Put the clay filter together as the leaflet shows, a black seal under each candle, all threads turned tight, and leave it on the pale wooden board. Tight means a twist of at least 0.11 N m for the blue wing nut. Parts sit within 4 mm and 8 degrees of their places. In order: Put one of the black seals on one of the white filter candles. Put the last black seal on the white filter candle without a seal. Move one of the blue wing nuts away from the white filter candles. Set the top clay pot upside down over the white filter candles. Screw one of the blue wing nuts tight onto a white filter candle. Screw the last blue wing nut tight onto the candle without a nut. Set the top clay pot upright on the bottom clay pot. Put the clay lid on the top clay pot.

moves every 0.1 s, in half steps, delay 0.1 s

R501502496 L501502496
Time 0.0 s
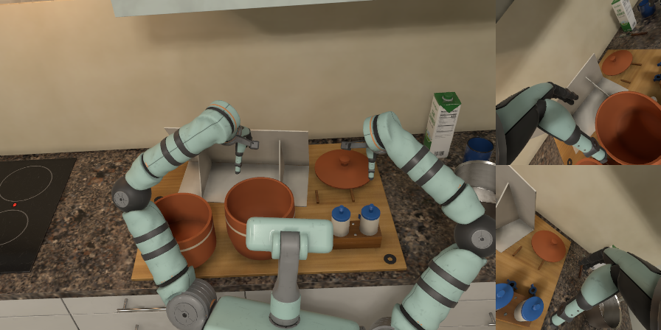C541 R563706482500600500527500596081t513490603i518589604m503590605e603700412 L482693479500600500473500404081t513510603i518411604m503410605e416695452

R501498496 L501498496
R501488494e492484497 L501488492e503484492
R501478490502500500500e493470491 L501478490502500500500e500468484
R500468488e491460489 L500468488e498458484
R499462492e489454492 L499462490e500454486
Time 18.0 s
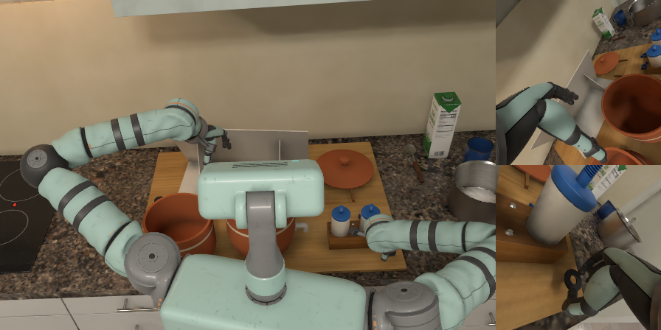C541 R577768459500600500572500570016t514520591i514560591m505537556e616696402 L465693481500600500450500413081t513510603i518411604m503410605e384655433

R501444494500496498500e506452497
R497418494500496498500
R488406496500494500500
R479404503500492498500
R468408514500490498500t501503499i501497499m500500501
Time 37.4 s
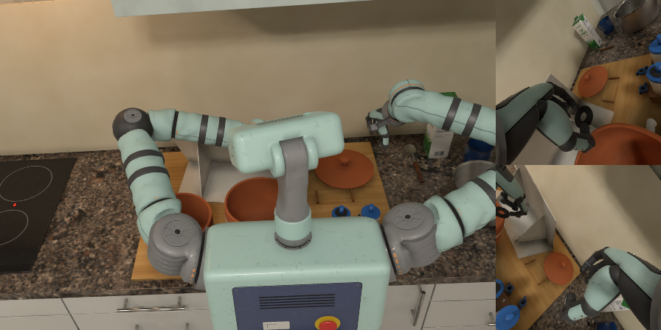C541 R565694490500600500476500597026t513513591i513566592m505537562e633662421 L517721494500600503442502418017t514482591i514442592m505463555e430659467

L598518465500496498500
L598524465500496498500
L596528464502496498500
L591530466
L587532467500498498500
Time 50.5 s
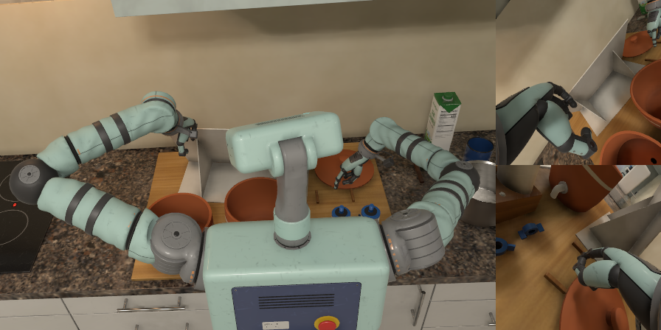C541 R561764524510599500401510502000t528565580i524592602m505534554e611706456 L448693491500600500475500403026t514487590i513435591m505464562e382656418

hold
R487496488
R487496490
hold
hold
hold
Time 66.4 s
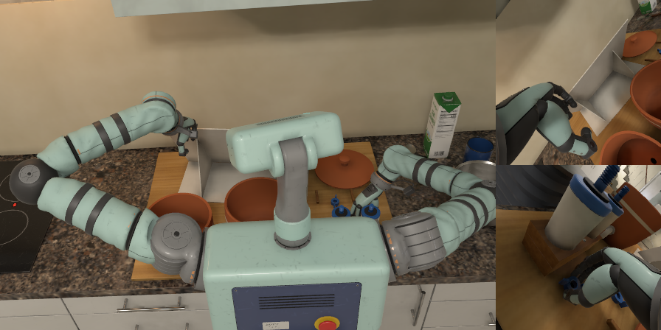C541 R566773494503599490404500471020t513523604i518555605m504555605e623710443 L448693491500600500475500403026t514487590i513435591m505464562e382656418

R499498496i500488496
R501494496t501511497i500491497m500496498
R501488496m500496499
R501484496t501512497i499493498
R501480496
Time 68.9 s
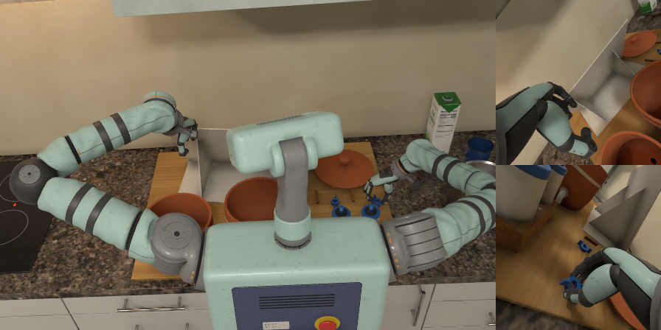C541 R577772509495599489404499528019t513523604i518554605m503555605e627708439 L448693491500600500475500403026t514487590i513435591m505464562e382656418

R501514494
hold
hold
R499500496
hold
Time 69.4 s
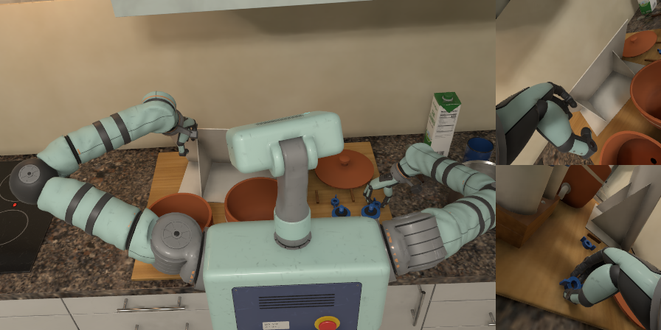C541 R577773509495599490404499528019t513523604i518554605m503555605e626708439 L448693491500600500475500403026t514487590i513435591m505464562e382656418

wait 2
Rt500506499i500496499m500498499
Rt500499500i500499500m500499500
Ri500501500m500501500
Rt500499500i500502500m500502500
Rt500499500i500503500m500503500
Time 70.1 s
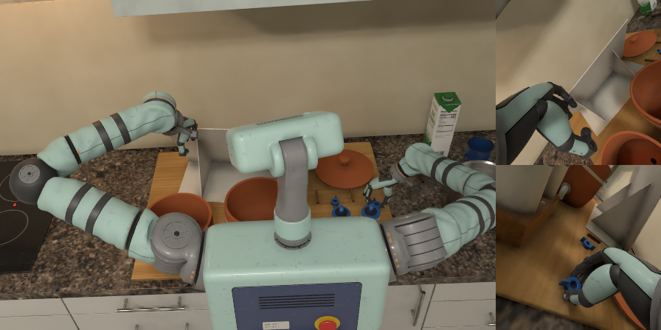C541 R577773509496599490404499528023t512520605i518556606m503556605e626708439 L448693491500600500475500403026t514487590i513435591m505464562e382656418

Rt500498500i500503500m500503500
Rt500493500i500508500m500508500
Rt500494500
Ri500505500
Rt501499500
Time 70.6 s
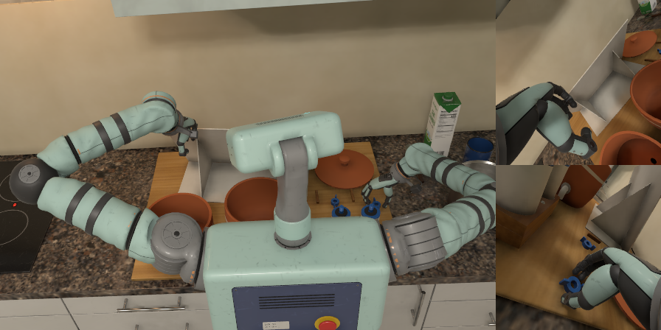C541 R577773509496599490404499528037t512514605i518564606m503564605e626708439 L448693491500600500475500403026t514487590i513435591m505464562e382656418

hold
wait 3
R501496496
R501490496
R501478494
R501466494
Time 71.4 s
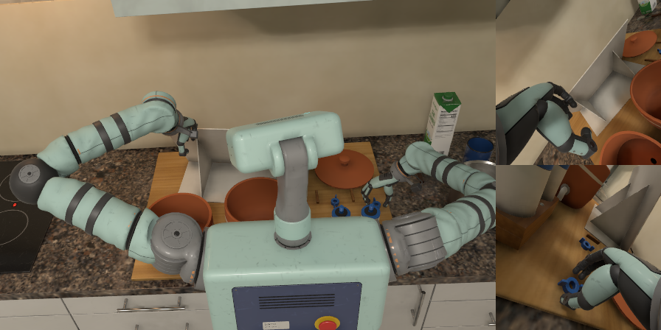C541 R577770509496599490404499528037t513515605i518564606m503565605e627707439 L448693491500600500475500403026t514487590i513435591m505464562e382656418

R501466496
R501474496
R499486496
hold
R501500496
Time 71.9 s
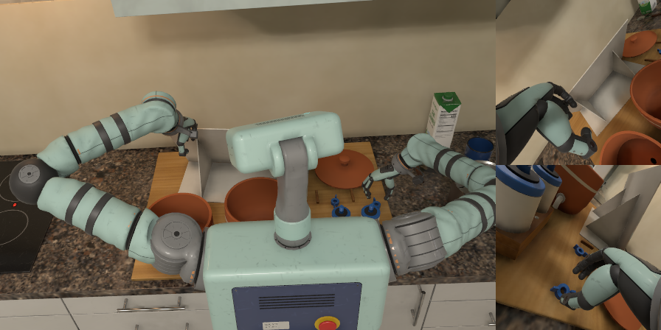C541 R577764509496599490404499528037t513515605i518564606m503565605e628704438 L448693491500600500475500403026t514487590i513435591m505464562e382656418

hold
hold
R497488492500506500500t500506500i500494500m501495500
R493474489502512498500
R490452487502522498500m500495500
R484430482502530498500t500504499i500497499m500499500
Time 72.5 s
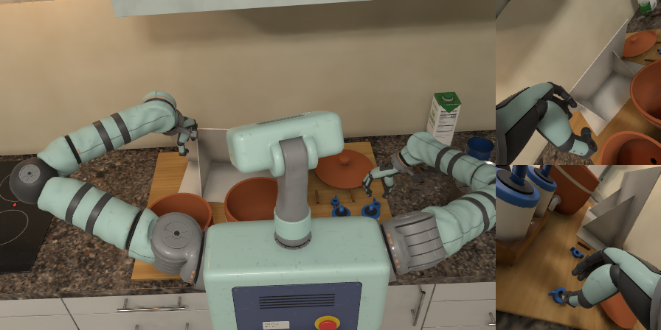C541 R575756508496599491408499539027t513520605i518559606m503560605e631699436 L448693491500600500475500403026t514487590i513435591m505464562e382656418

R481418477504534499500t500501500i500499500m500498500
R479412475504536499500
R479410477504538499500
R479410479502538498500
R481410477502536498500
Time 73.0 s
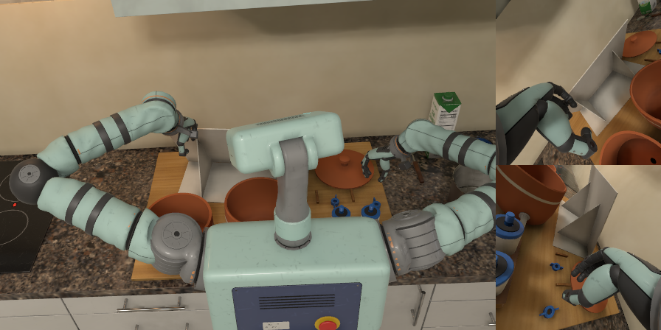C541 R570733503496600496425500566025t513521605i518558606m504558605e635682427 L448693491500600500475500403026t514487590i513435591m505464562e382656418

R481410477502536498500
R481410475502538498500
R483412474500538498500
R485414474500536498500
R486418472502536498500
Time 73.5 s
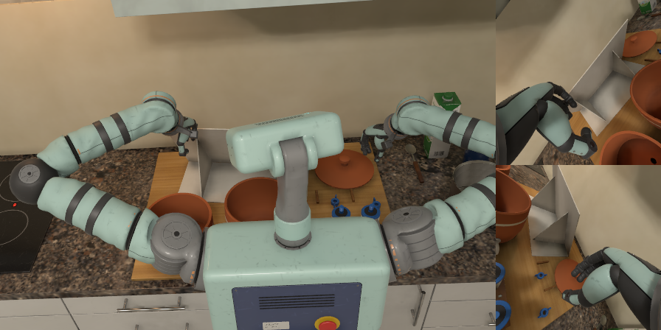C541 R565708497498600499452500588025t513521605i518558606m504558605e635669423 L448693491500600500475500403026t514487590i513435591m505464562e382656418

R486424468502536498500
R488432468500532498500
R491454475500522498500
R494476481500512498500
R499490490
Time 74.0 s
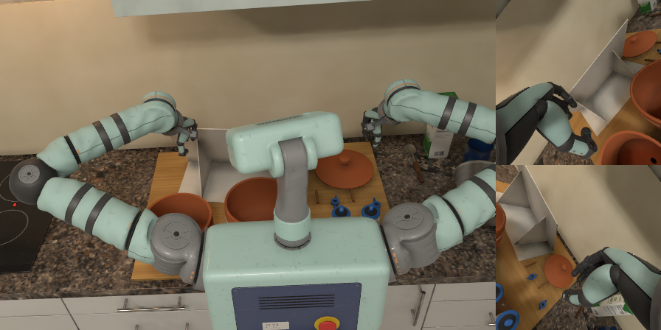C541 R562693491501600501476499597025t513521605i518558606m504558605e632662424 L447693491500600500475500403026t514487590i513435591m505464562e382656418

hold
R501500496
hold
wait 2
R499498494
R499496494
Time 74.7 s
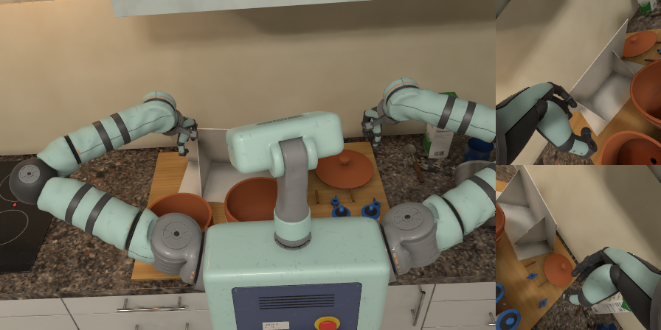C541 R562693490501600501476500597025t513521605i518558606m504558605e632661424 L448693491500600500475500403026t514487590i513435591m505464562e382656418

R499496496500500502500
hold
hold
R499500496500500500500 B500500501
B493498507
